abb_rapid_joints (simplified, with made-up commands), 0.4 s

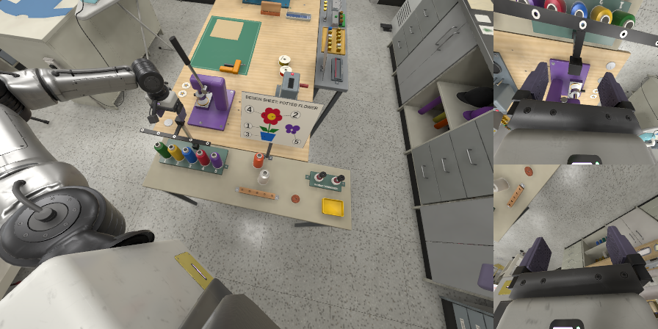R joints 133 71 -113 123 -69 97 -129, 384 -347 603, 0 0 -100, 0 -100 0, 94. L joints 70 94 -89 111 86 -72 44, 347 542 351, -1 -2 -100, -44 90 -1, 85. Torso joints 670. Base. Head 39 69. Camera 203 35 895, 28 23 -93, 63 -77 0
T_ROB_R: MoveAbsJ [132.6,70.8,-113.0,123.1,-69.2,97.5,-129.0], v10, fine, tool0;
T_ROB_R: g_MoveTo 94.0;
T_ROB_L: MoveAbsJ [69.5,93.8,-88.6,110.8,85.8,-72.2,43.6], v10, fine, tool0;
T_ROB_L: g_MoveTo 84.5;
Set_torso [669.8];
Set_base [0.0,0.0,0.0];
Set_head [39.2,68.7];

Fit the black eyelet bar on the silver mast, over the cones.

T_ROB_R: MoveAbsJ [132.7,70.7,-112.9,123.1,-69.1,97.6,-129.0], v10, fine, tool0;
T_ROB_L: MoveAbsJ [74.7,102.1,-91.9,123.8,84.7,-74.6,48.3], v200, fine, tool0;
T_ROB_L: g_MoveTo 94.0;
Set_torso [668.7];
